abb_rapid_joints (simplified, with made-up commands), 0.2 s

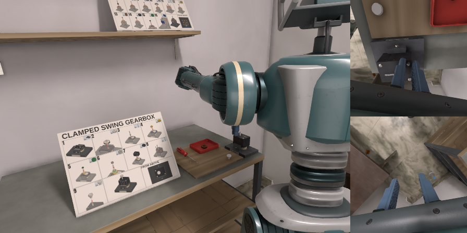R joints 115 54 -122 120 -82 73 -121, 390 -228 179, -1 0 -100, -2 100 0, 40. L joints 94 25 -113 90 -86 68 170, 485 104 97, 1 0 -100, 96 29 1, 13. Torso joints 485. Base. Camera -549 346 530, 95 6 -30, 5 -100 -6
T_ROB_R: MoveAbsJ [114.9,53.9,-122.1,119.6,-82.4,73.1,-120.5], v10, fine, tool0;
T_ROB_R: g_MoveTo 39.6;
T_ROB_L: MoveAbsJ [94.4,25.3,-113.4,89.8,-86.1,68.1,170.2], v10, fine, tool0;
T_ROB_L: g_MoveTo 13.0;
Set_torso [484.7];
Set_base [0.0,0.0,0.0];

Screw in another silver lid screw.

T_ROB_L: MoveAbsJ [93.9,25.4,-112.8,89.7,-86.5,68.6,152.5], v20, fine, tool0;
T_ROB_L: g_MoveTo 7.0;
Set_base [-0.2,0.1,0.0];
